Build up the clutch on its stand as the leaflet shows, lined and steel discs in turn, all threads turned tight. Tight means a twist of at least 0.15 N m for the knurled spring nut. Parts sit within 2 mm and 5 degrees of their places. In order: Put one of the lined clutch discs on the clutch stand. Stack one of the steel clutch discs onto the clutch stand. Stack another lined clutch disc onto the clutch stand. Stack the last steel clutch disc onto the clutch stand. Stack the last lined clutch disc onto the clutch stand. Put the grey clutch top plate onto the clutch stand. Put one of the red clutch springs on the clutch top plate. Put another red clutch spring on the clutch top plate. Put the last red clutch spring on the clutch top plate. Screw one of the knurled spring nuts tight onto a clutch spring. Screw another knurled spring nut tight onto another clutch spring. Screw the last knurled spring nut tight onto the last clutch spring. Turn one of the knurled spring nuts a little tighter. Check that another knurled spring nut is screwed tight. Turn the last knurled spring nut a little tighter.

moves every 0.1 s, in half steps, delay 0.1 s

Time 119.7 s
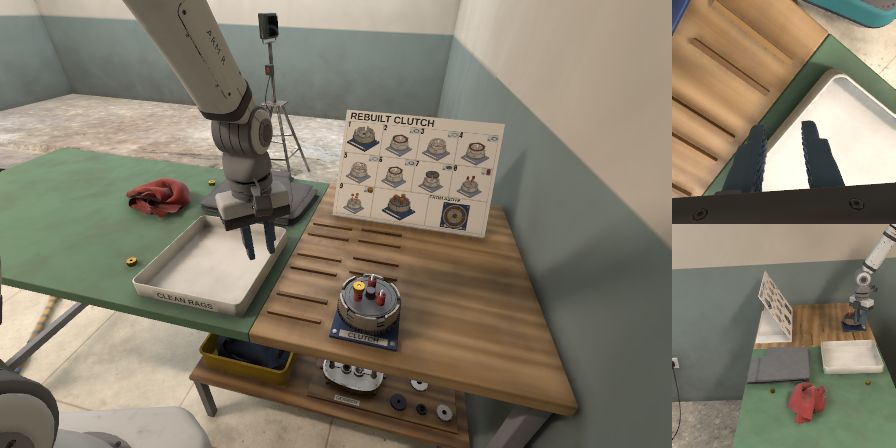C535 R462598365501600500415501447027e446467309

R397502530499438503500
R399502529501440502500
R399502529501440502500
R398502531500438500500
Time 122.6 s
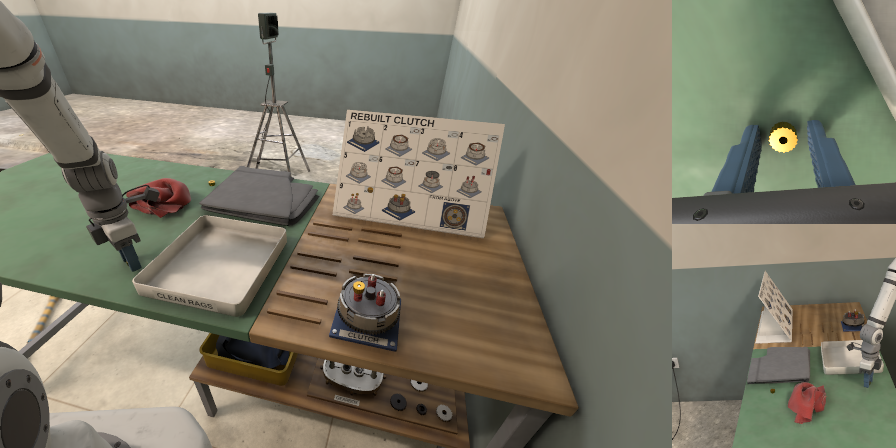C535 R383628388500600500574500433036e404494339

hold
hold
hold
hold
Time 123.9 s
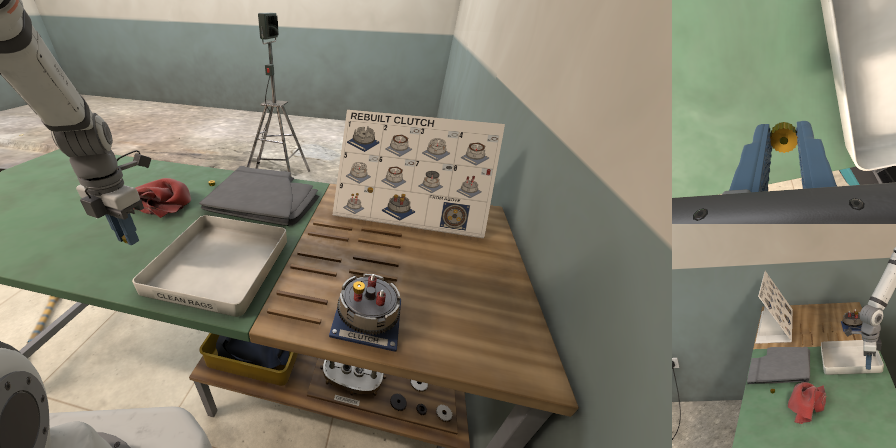C535 R389607386500600500594500466020e410482329

R590452480499440498500
R597472478499438498500
R602488478499438498500
R604496477501440497500
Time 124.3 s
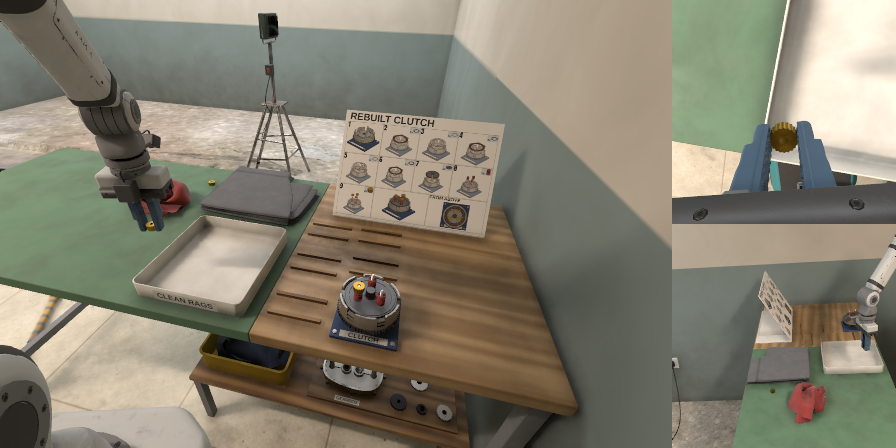C535 R408598382499600500599501511020e421473320

R604500477501440497500
R605502476499438498500
R605502476499438498500
R605502478499438498500
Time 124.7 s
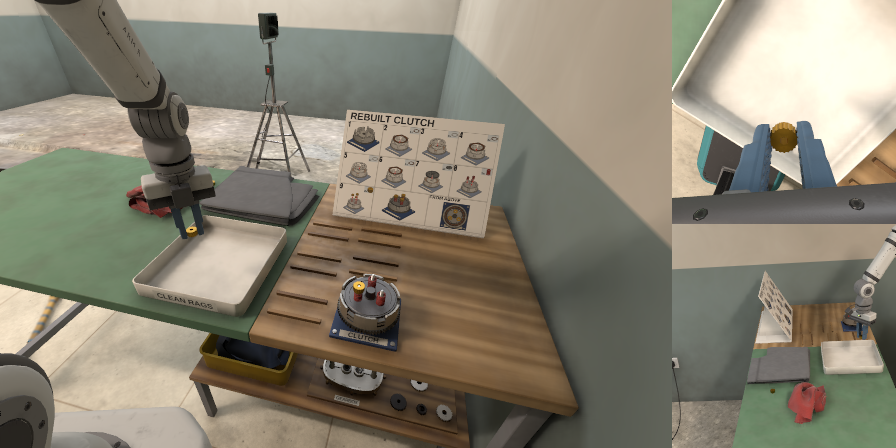C535 R431597377500600500585501553020e432470316

R604502477501440497500
R604504477501440497500
R604504477499438498500
R605502478499438498500
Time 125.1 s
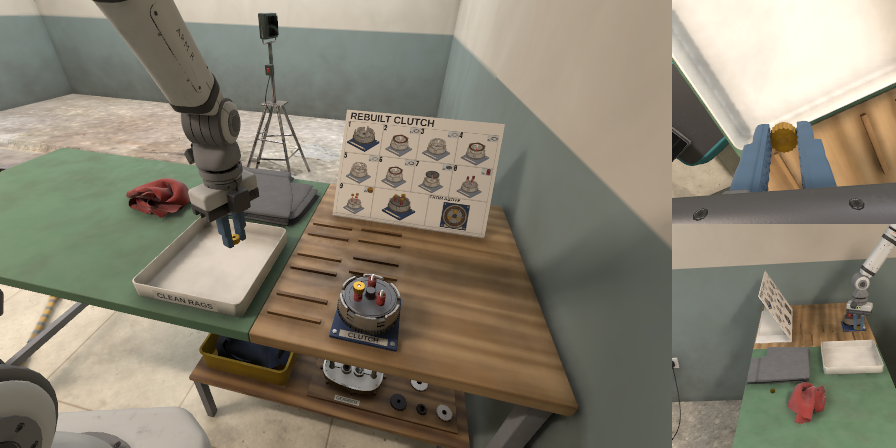C535 R453598372500600500553500585020e442468313

R605502478500440500500
R605502476500440500500
R605502476499438498500
R604502477501438497500
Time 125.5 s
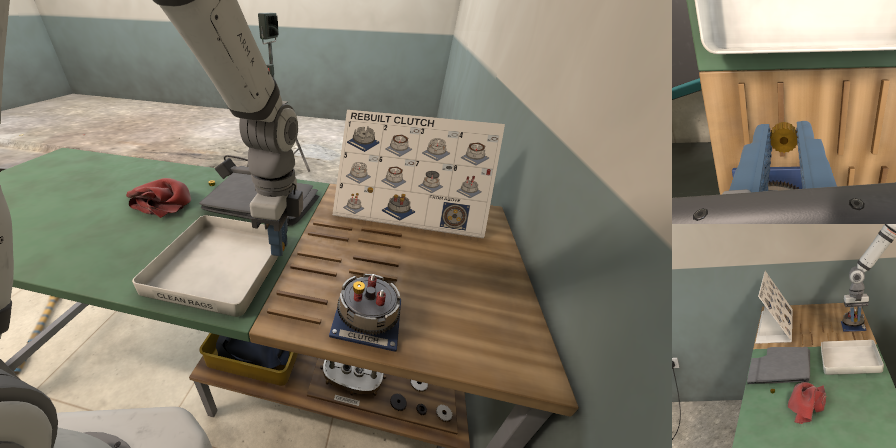C535 R475598367499600500511500599020e452469311

R604502477501438497500
R605502478501438497500
R604504477499440498500
R597506478499444498500
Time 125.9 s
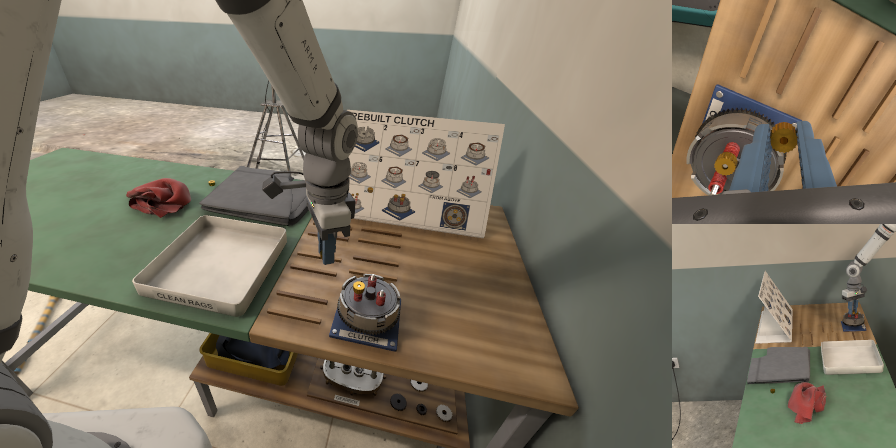C535 R497598362500600500466499594020e462470310

R590506480499452498500
R567508485499472498500
R541508491
R519506496
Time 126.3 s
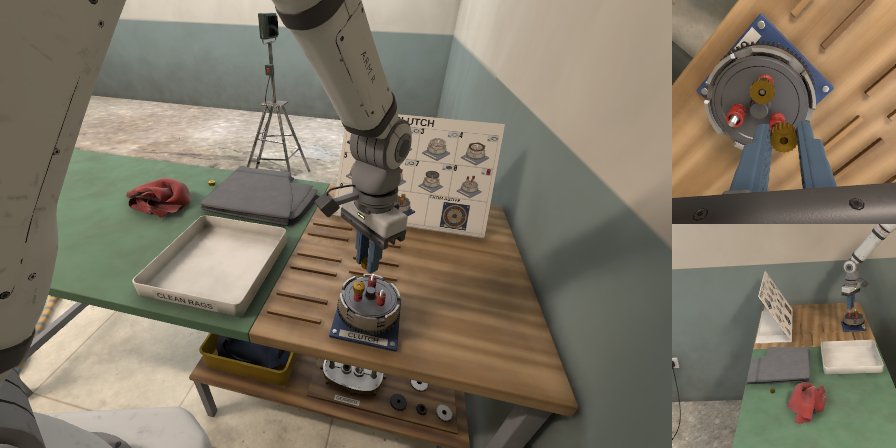C535 R514599358500600500442500581020e471474309

hold
hold
hold
R504514503
R507524505
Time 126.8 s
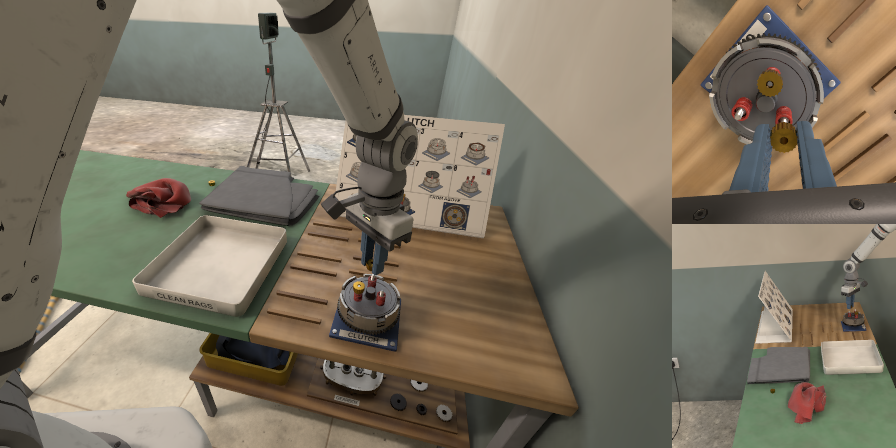C535 R516599358500600500442500581020e473474310

R507528505
R504524503
R500518500
R499516498
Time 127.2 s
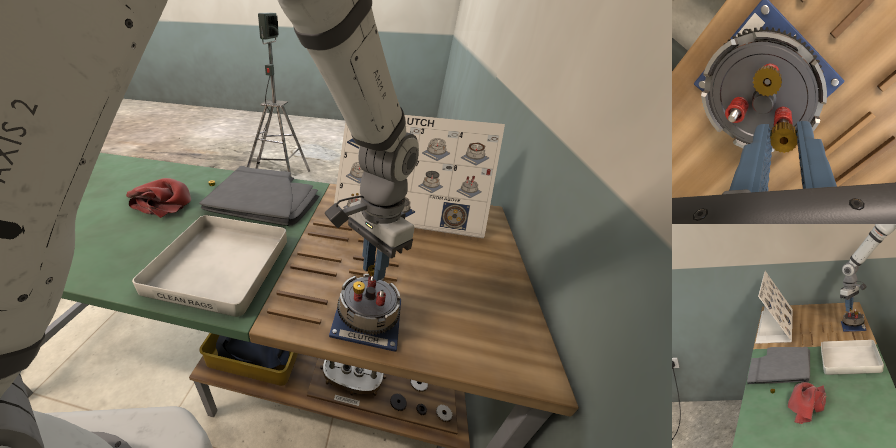C535 R517604359500600500442500581020e475477312

R500512500500498500500
hold
hold
R500502500500546500500
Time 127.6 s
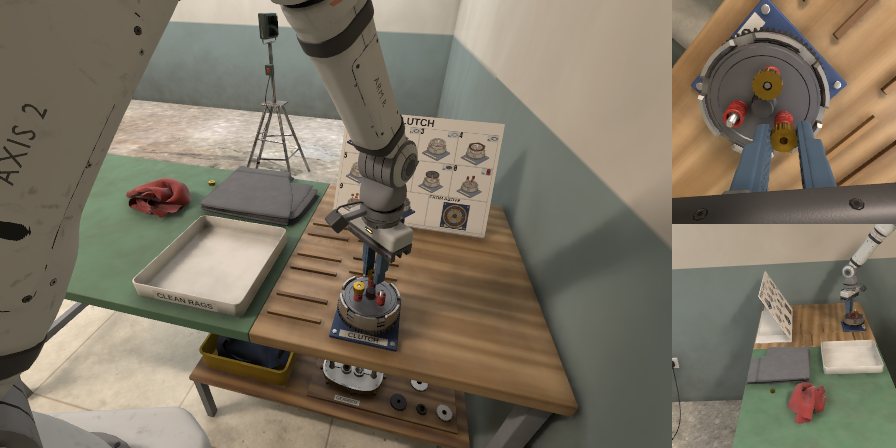C535 R517606358500600500441500581020e476478313

R500502500502594499500
R500502500502612499500
R500502500501612502500
R500502500501614502500
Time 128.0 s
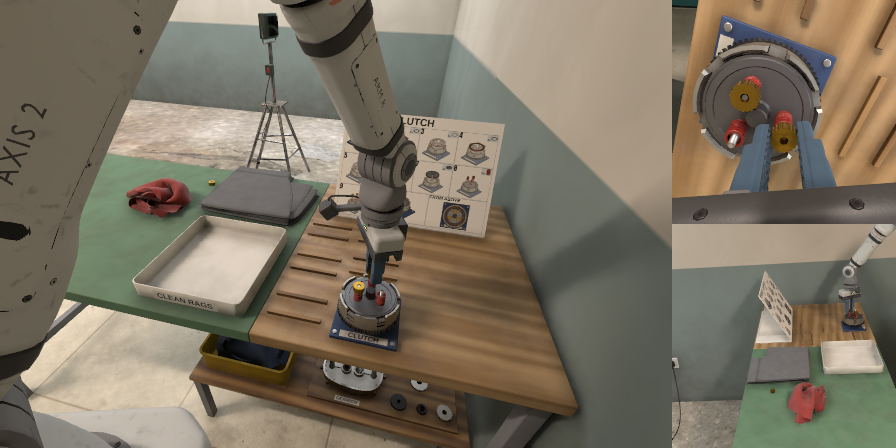C535 R517606358500600500491500600020e476478313

R500502500503614501500
R500502500502614499500
R501502502500612500500
R501502502502612499500
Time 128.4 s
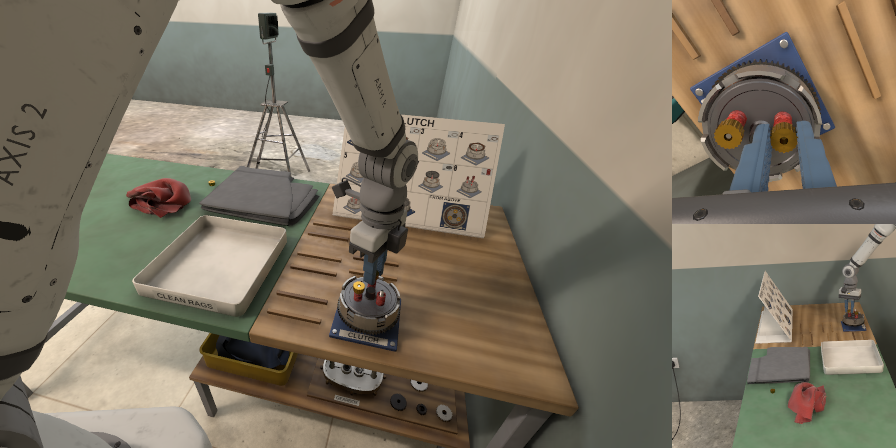C535 R517606358500600500568500573020e476478313

R501502502502614499500
R501502502503614501500
R501502502503612501500
R501502502500612500500
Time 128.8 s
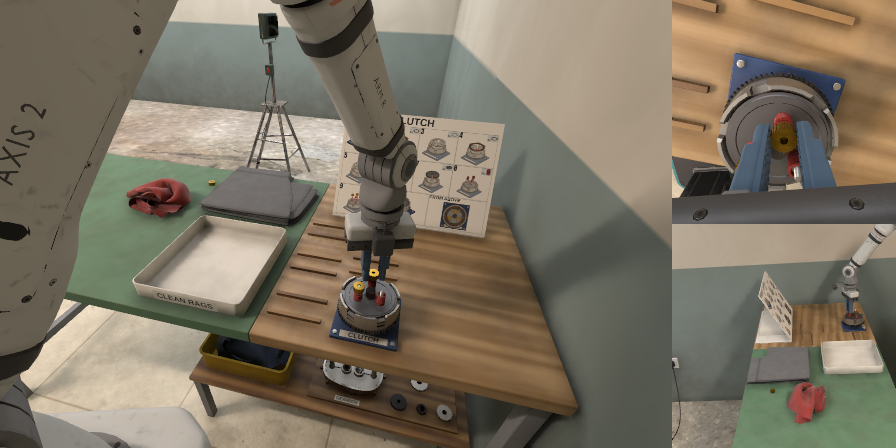C535 R517606358500600500600500498020e476478313

R501502502500614500500
R501502502503614501500
R501502502503614501500
R501502502503612501500
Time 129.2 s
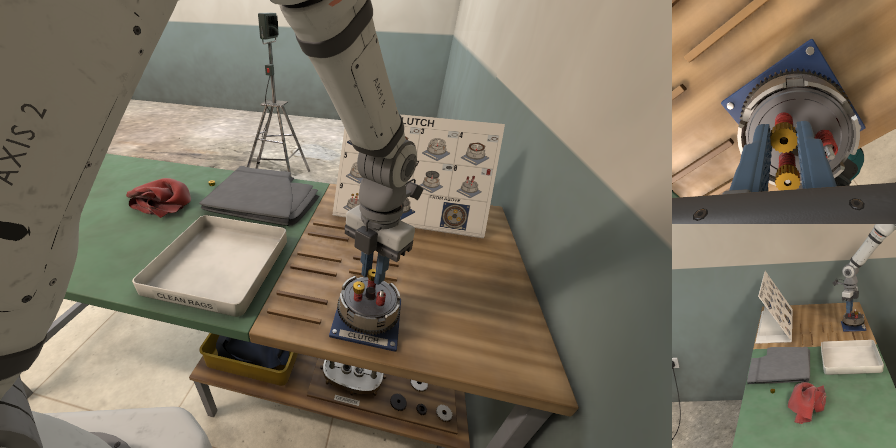C535 R517606358500600500566500425020e476478313

R501502502502612499500
R501502502502614499500
R501502502503614501500
R501502502503614501500
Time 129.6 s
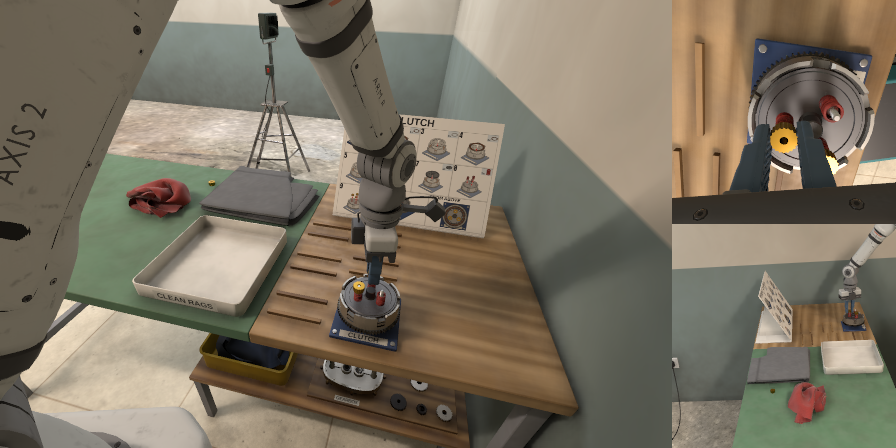C535 R517606358500600500488500401020e476478313

R503502501503614501500
R502502499502612499500
R502502499502612499500
R500502500500614500500
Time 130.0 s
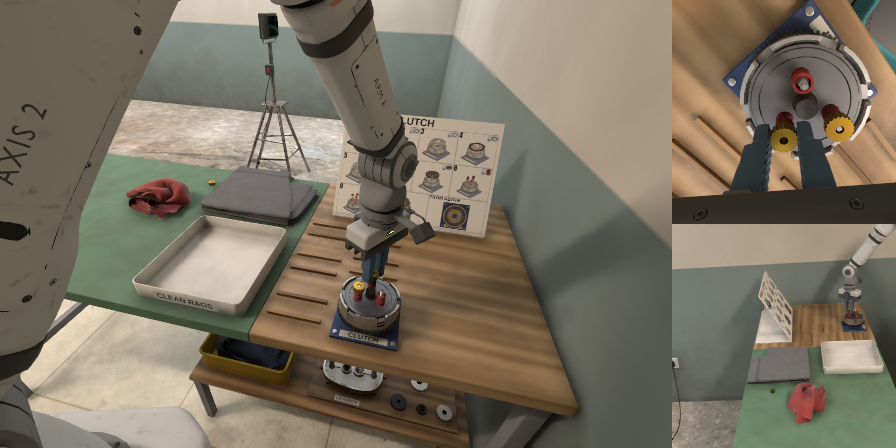C535 R517606358500600500418500442019e476478313

R500502500500614500500
R500502500500614500500
R500502500502606499500
R500502500502566499500
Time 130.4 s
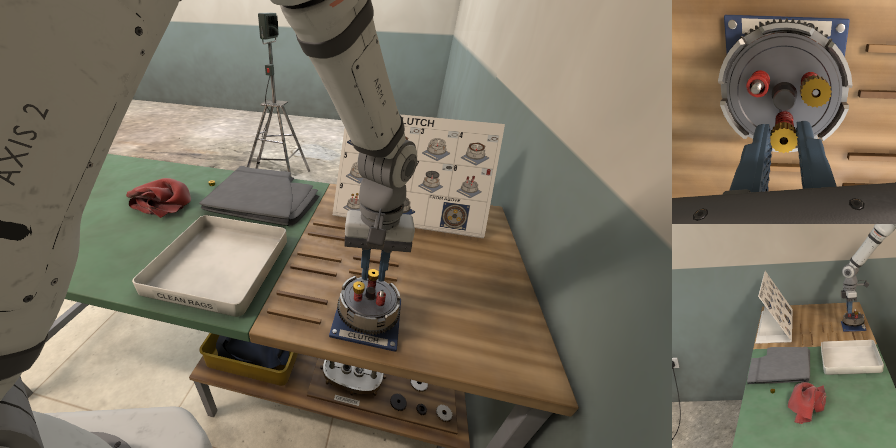C535 R517606358500600500402500522019e476478313

R500502500500524500500
hold
hold
R500502500500500500510
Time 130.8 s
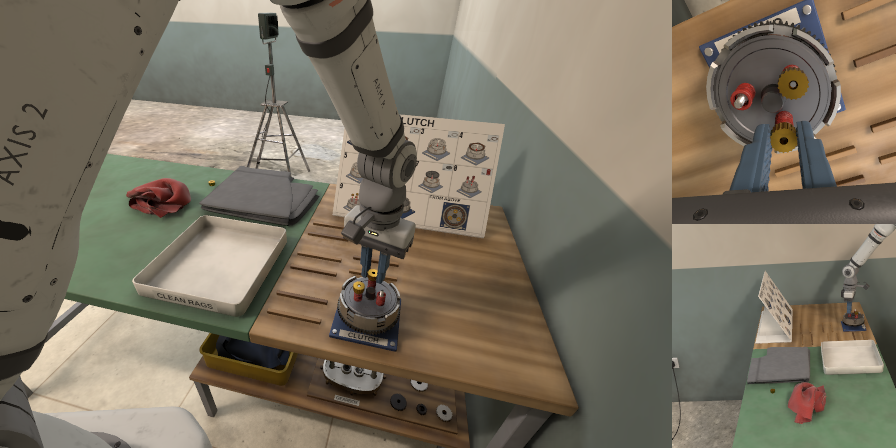C535 R517606358500600500413500550019e476478313

R500502500500500500508
hold
hold
R500502500500492500500
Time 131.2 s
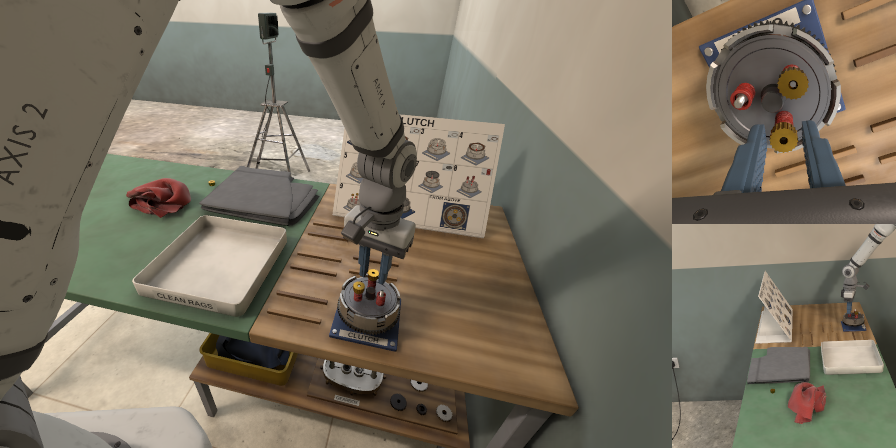C535 R517606358500600500413500550027e476478313

R500502500500454500500
R500502500500412500500
R500502500500392500500
R500502500500388500500
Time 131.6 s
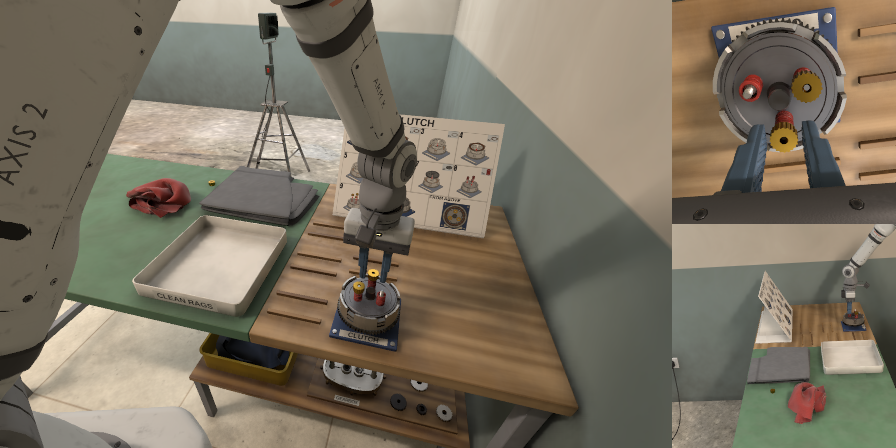C535 R517606358500600500402500519027e476478313

R500502500498386501500
R499502498497386499500
R499502498499386498500
R500502500500388500500
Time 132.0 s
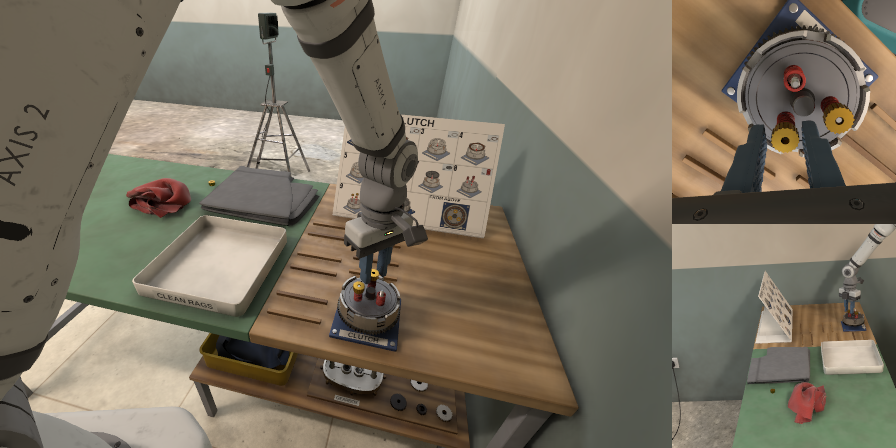C535 R517606358500600500420500440027e476478313

R500502500500388500500
R500502500500386500500
R500502500500386500500
R500502500500388500500
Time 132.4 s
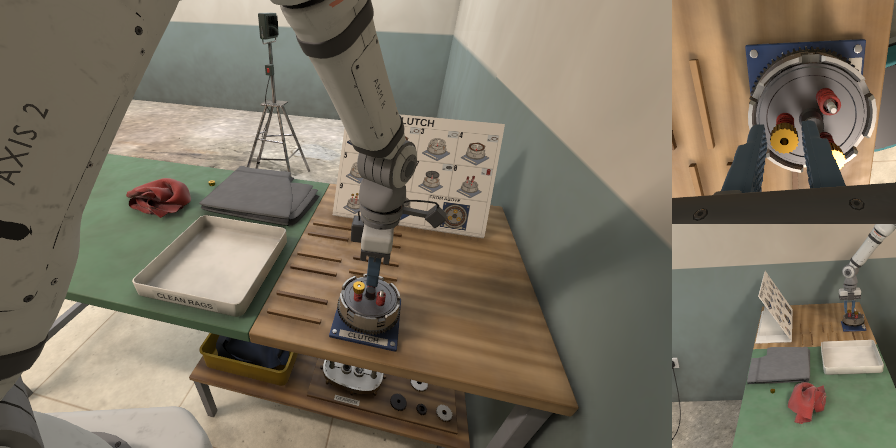C535 R517606358500600500491500400027e476478313

R500502500499388498500
R500502500499386498500
R500502500498386501500
R500502500498386501500
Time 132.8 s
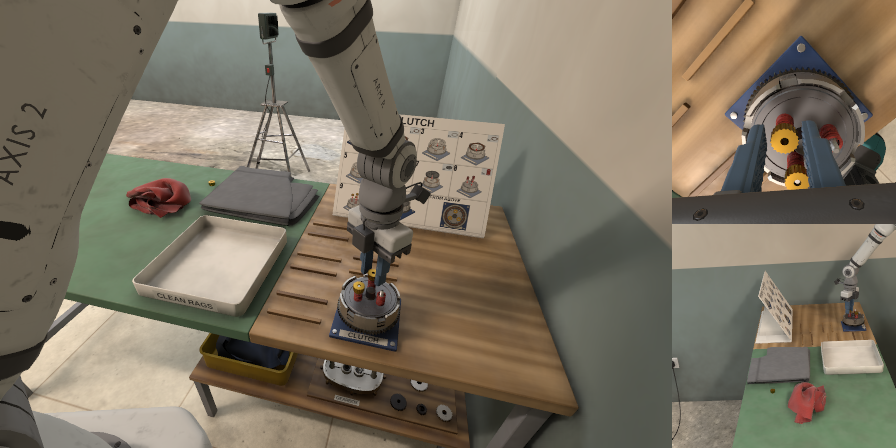C535 R517606358500600500568500427027e476478313

R500502500500388500500
R499502498499388498500
R500502500499386498500
R500502500500386500500
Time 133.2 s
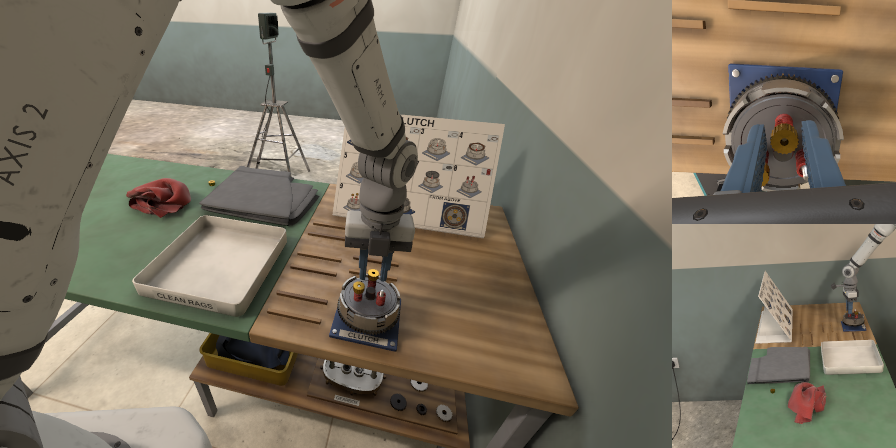C535 R517606358500600500600500501027e476478313

R500502500500388500500
R500502500500388500500
R500502500500386500500
R500502500499386498500
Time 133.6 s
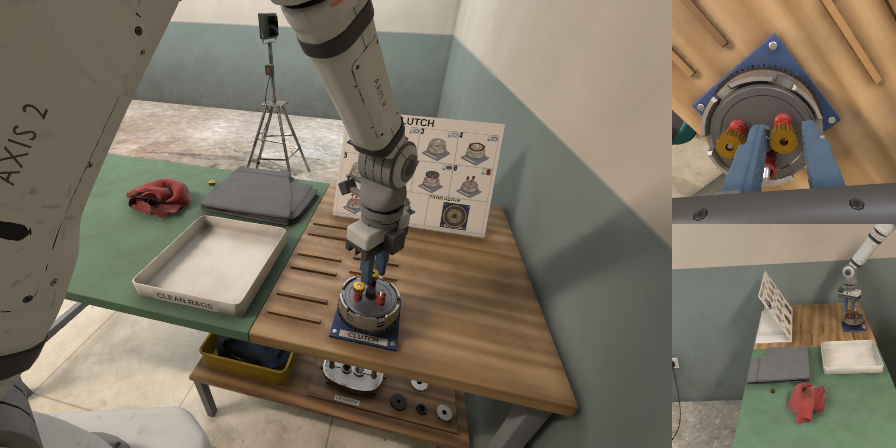C535 R517606358500600500566500575027e476478313

R500502500499386498500
R500502500500388500500
R500502500500388500500
R502502499500394500500
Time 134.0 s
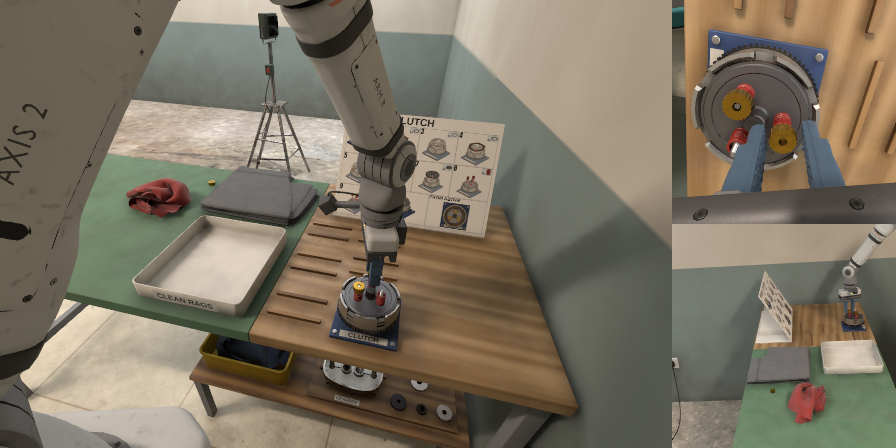C535 R517606358500600500488500599027e476478313

R500502500500432500500
R500502500
R500502500500496500500
hold
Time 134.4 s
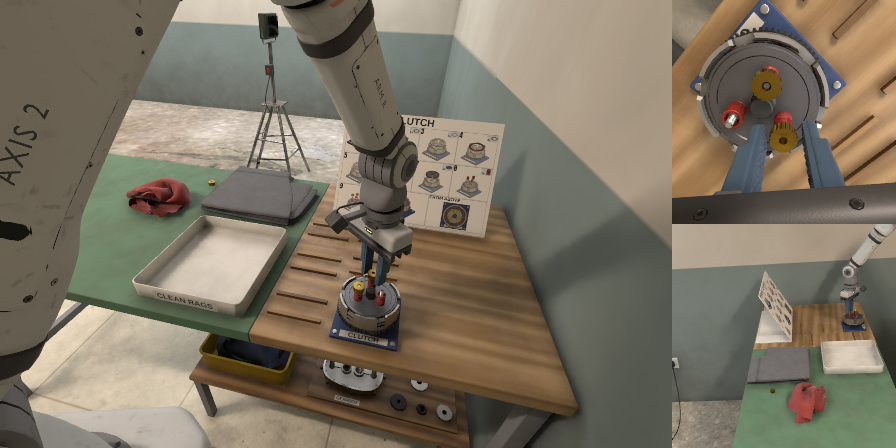C535 R517606358500600500441500581027e476478313

hold
R500502500500502500473
hold
R500502500500500500500
hold
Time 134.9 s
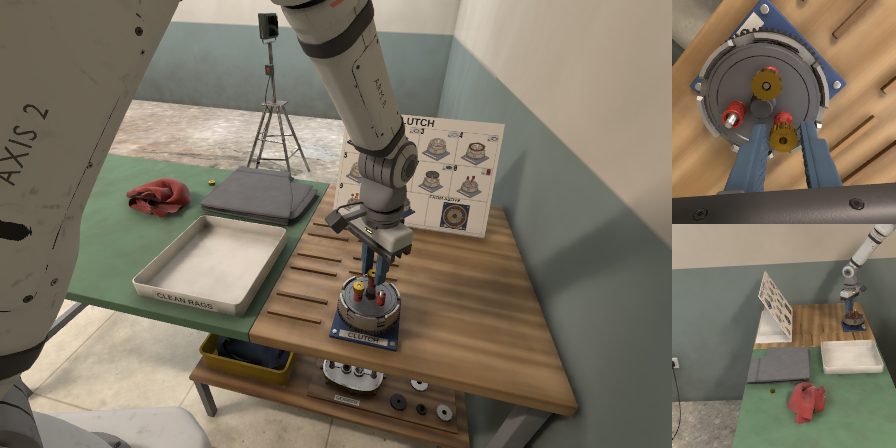C535 R517606358500600500442500581021e476478313

hold
hold
R500502500500508500500
R500502500500546500500
R500502500500588500500
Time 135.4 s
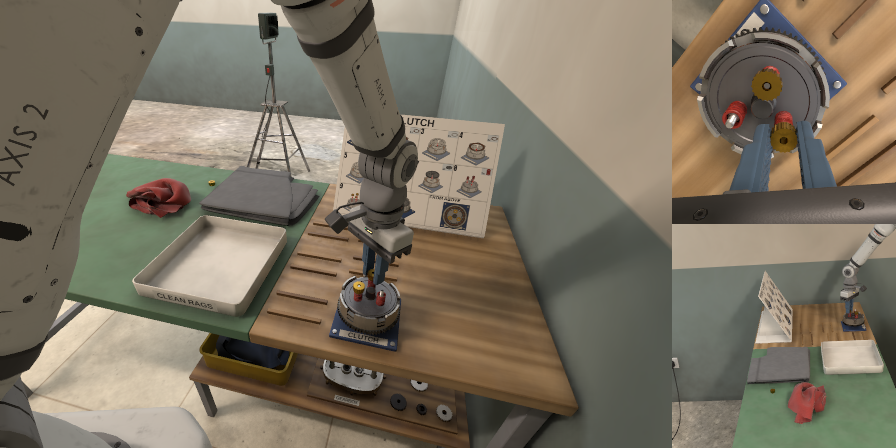C535 R517606358500600500443500582019e476478313

R500502500500608500500
R498502501500612500500
R498502501500614500500
R498502501502614499500
